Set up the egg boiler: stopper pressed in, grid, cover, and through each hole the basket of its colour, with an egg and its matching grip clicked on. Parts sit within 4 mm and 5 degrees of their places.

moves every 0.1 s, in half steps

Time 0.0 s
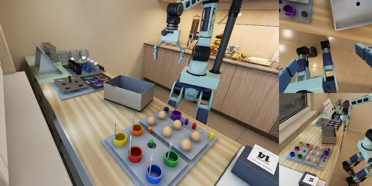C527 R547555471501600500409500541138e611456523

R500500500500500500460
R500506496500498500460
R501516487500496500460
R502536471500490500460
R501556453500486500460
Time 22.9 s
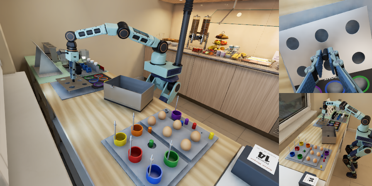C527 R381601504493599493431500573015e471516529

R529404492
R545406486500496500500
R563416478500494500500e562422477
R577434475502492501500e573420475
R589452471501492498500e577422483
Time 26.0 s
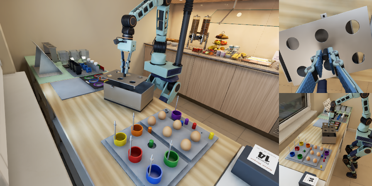C527 R482572470495599491413500549015e537463535

R548512476
R542518479
R526526485500498500500
R509532494
R503528499
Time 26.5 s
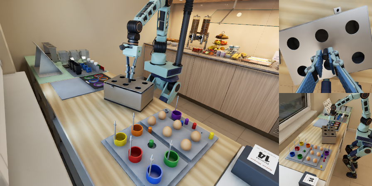C527 R490578466495599491412500548015e539464532

R502520501
R499514502
R499514502
hold
hold
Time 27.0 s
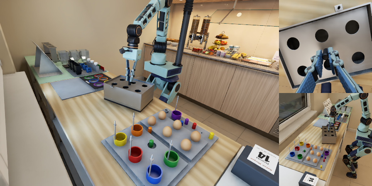C527 R490583466495599491412500548015e538465530

hold
hold
R500508500
R499522502499502502500
R499538502
R500548500
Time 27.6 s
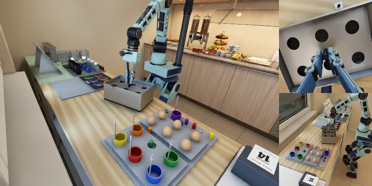C527 R489588466494599490413500549015e538466528

R500548500
R500540500
R500528500
R502518501
R500508500
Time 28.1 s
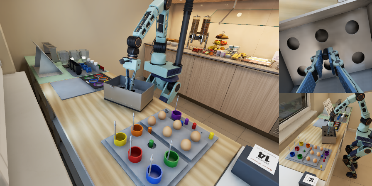C527 R490599466494599490413500548015e535470522

hold
hold
R500504500500500500517
hold
hold
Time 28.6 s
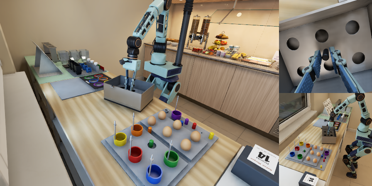C527 R489599466494599490413500548030e535470522

hold
hold
hold
R499494502e507498500
R500480500
R502458501
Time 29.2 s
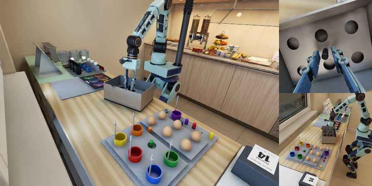C527 R490597466494599490413500549032e536469522

R498432503500502500500
R493420507501510498500
R487422513501518498500
R480440520498526499500
R475458524498534499500
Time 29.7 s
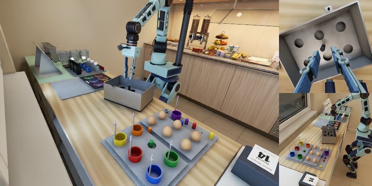C527 R487579469494599490419501559032e539464533

R474476526499536497500
R472490525499536497500
R472498530499538497510
R473504528498538499500
R471508527498536499500
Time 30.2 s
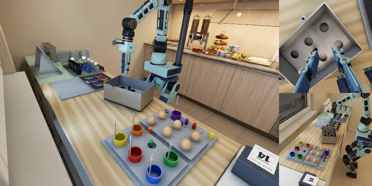C527 R480575475493599491442503582037e539463536

R473512528499536497500
R473514528501536498500
R474512526500536500500
R473512528498538499500
R473512528498536499500e500506486
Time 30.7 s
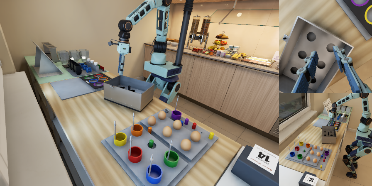C527 R472579484492599493478505597042e537463534

R471512527498536499500
R472510525498536499500
R473512528499536497500
R473512528499536497500
R471512527498536499500
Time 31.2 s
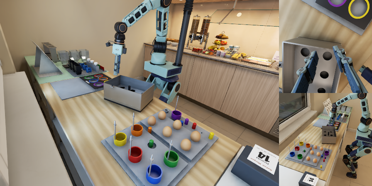C527 R464582491492600495512506599042e535465530

R473512528500536500500
R474512526498536499500
R474510526498538499500
R473510528499536497500
R473512528499536497500
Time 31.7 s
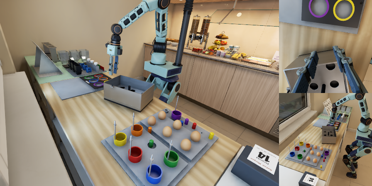C527 R457585499492600497546506589042e532468526

R471514527498538499500
R474512526500536500500
R473510528500536500500
R473512528498536499500
R473512528498536499500
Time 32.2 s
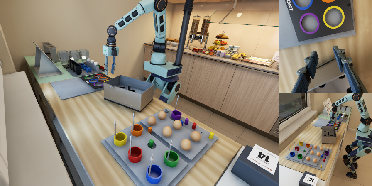C527 R449589506493600499574506567042e527472521

R474512526498536499500e482518479
R473512528498536499500e481520478
R473512528498536499500
R473512528498536499500
R474512526498536499500
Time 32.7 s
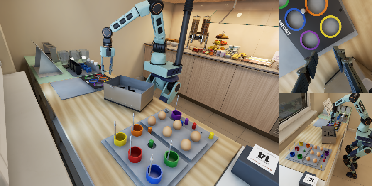C527 R442592514494600500593506538042e521477517

R473512528499536497500
R473512528499536497500
R471512527498538499500
R474510526498538499500
R474510526498536499500
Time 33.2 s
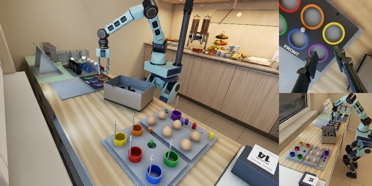C527 R435595521497600500600503503042e514483514

R473512528500536500500
R473514528498536499500
R474512526498536499500
R473512528498536499500
R474512526498536499500
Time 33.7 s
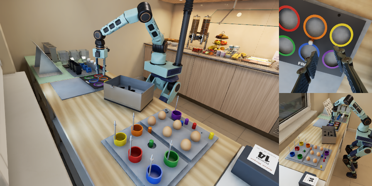C527 R428598528498600500596502471042e505489512

R473512528498536499500
R473512528498536499500e470530495
R475512524498534499500
R476510523500532500500
R480508520500526500500
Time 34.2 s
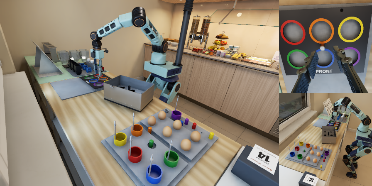C527 R420602536499600500579500439042e497496512

R487506513500518500500
R494502506
R499500502500502500500
hold
hold
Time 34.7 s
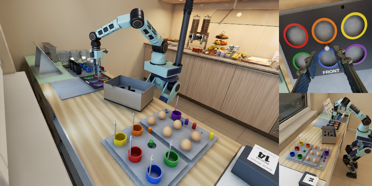C527 R418602537500600500573500432042e495498512

R503510499500500500490
R506522499
R507532500
R506538499
R503534499
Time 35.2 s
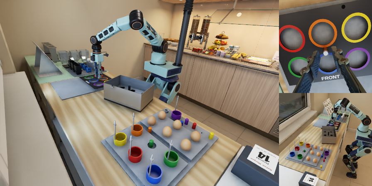C527 R420610537500600500573500432032e494500511

R501526498
R500514500
hold
hold
R500498500500500500468
hold
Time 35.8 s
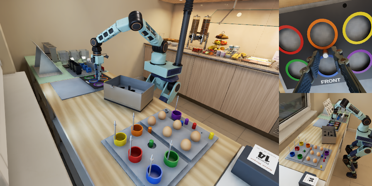C527 R420612537500600500573500432032e493501511

R500500500
hold
hold
hold
hold
hold
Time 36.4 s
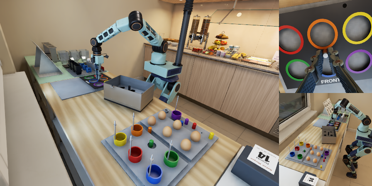C527 R420612537500600500573500432015e493501511

R500486500
R500468500
R502440497500496500500
R504416493500490500500
R512404489500480500500e538456507
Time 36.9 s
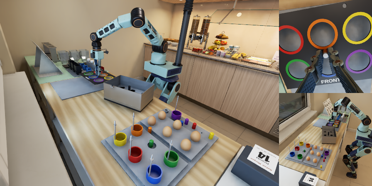C527 R420601536500600500576500435015e497495513

R518404483500472500500
R521424478500466500500
R519444477500464500500
R520462475501462498500
R520472475501462498500
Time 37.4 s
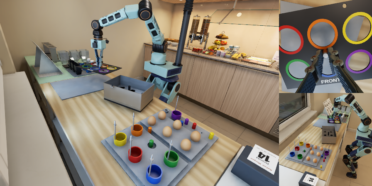C527 R426582531500600500593500462015e508484516

R520480475500462500500
R522484476500462500500
R522490476500464500500
R520492475498464499500
R523494474498462499500
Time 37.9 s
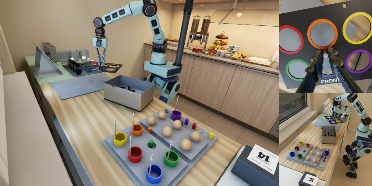C527 R431578524500600499600500498015e514479518

R522494476500462500500
R522494476500462500500
R520496475501464498500
R520496475500464500500
R523494474500462500500
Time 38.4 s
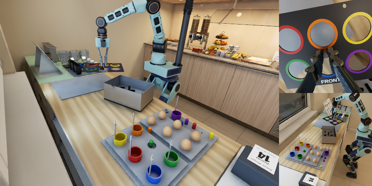C527 R437577517500600500594500533015e519475521

R523494474500462500500
R520494475500462500500e517492503
R520496475500462500500
R522494476500464500500
R522494476500464500500
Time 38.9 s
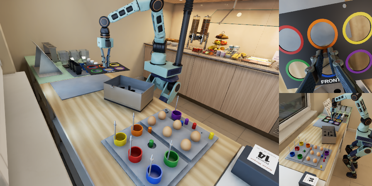C527 R443576510500600500576500565015e523472523

R522496476500462500500
R522496476500462500500
R522494476500464500500
R520494475500464500500
R522496473499462497500
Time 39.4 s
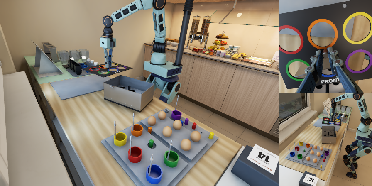C527 R449575503500600500547500588015e526469526

R522496476501462498500
R522494476500462500500
R522494476499462502500
R520494475500464500500
R520494475500464500500
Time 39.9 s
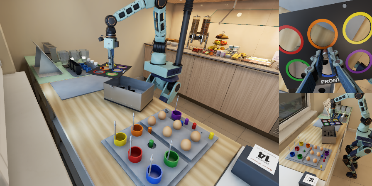C527 R455574497500600500513500599015e528467529

R522494476500462500500
R522496476500462500500
R522496476500462500500
R520494475500464500500
R522494476500464500500
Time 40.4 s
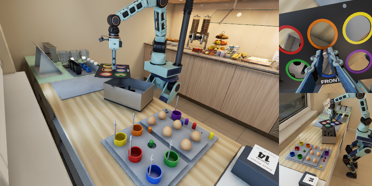C527 R461573490500600500476500597015e530466530

R522494476500462500500
R522494476498462499500
R520494475500464500500
R520496475500464500500
R523496474500462500500e508502495
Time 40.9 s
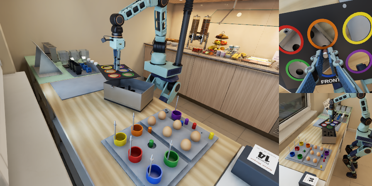C527 R467572483500600500443500582015e531465531

R522494476500462500500
R522494476500462500500
R520494475500464500500
R522496476500464500500
R521500478500464500500
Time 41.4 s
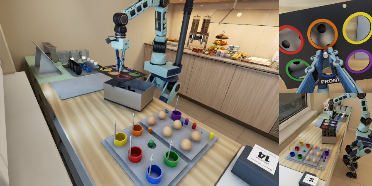C527 R473571477500600500417500556015e533466531

R517512480500468500500
R513524482500476500500
R509530489500486500500
R505528496498494499500
R500516500
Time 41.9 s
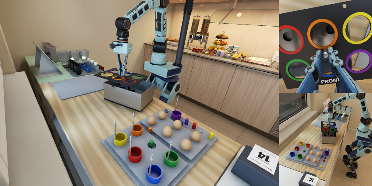C527 R476577473500600500408500539015e532467528

R499504502500500500500
hold
hold
R509500496
R519500488
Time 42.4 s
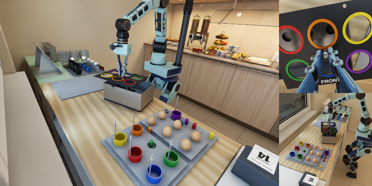C527 R477578473500600500408500539015e532467528

R531500481501498498500
R539502480
R543504477
R540504478
R530510483501500498500
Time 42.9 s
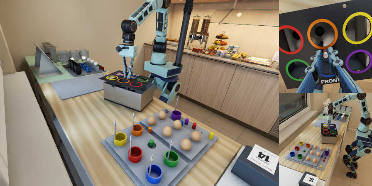C527 R487579467501600500408500538015e535467527

R520518491
R510520495
R504520498
R500518500
R499514502
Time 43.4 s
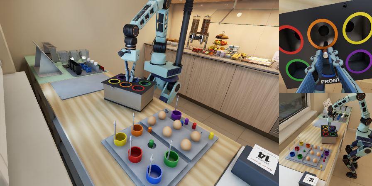C527 R490584466501600501408501538015e535469524

hold
R500502500
hold
hold
R500502500500500500519
hold
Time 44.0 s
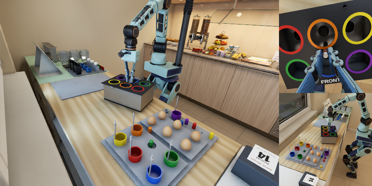C527 R490585466501600501408501538018e535469524

hold
hold
hold
hold
R500494500
R500482500
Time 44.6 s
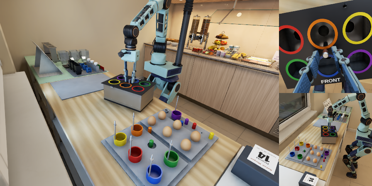C527 R490584466501600501408501538034e535469524

R502464497
R509448489500498500500
R523450474500492500526
R540472455500486500500e519504488
R556498438500480500500
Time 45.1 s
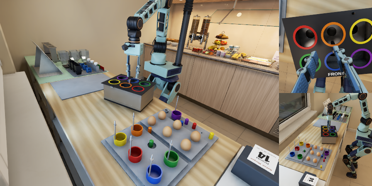C527 R494574460501600500406501533043e538467526

R565514427500476500500
R569520425500476500500
R571522422500476500500
R571522422499476502500
R571522422497474501500
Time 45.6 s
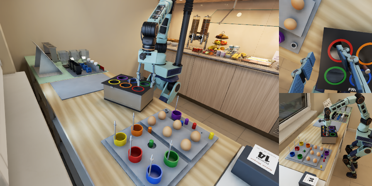C527 R515580437500600501400500508060e542475514

R570520423498474499500
R569520421498476499500
R568524422497476501500e524548451
R567528427497476501500e526554450
R557540436498480499500
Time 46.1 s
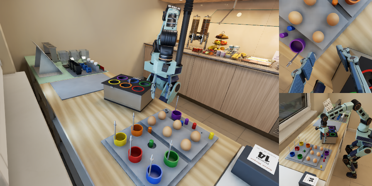C527 R534587417500600501401500485060e548489500

R540556455498486499500
R522558473498492499500
R510544488
R499524497
R499508502497500501500
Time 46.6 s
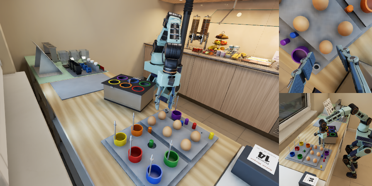C527 R538598411500600501402500480060e549498493

R500500500
hold
hold
R497514501
R498526499500500500493
